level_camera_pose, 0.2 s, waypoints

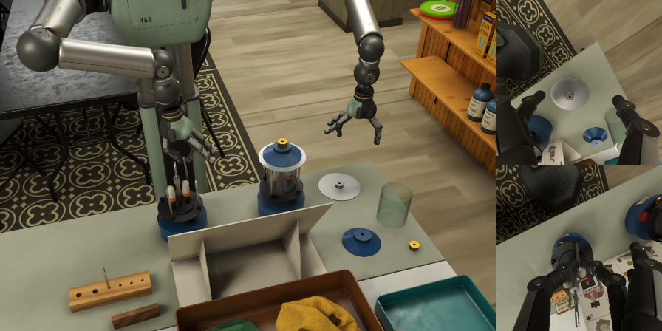R -207 917 1170, 11 99 0, 99 -11 -7, 1, tips 0 -11 145, 23 82 143, 0 8 146, -23 84 142. L 342 987 1361, 0 100 -1, 92 -1 -39, 106, tips 0 63 145, 23 -102 129, 0 -61 147, -23 -101 131. Base. Camera 1146, -1 63 78, 100 2 0
R448729543511599500599489493001t500500500i500500500m500500500r500500500 L586747590500600499592499461106t500500500i500500500m500500500r500500500 B500500500

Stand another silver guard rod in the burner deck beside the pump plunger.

R448729542510600499599490493000t500505497m500492497 L585747590500600499592499461106r500497497
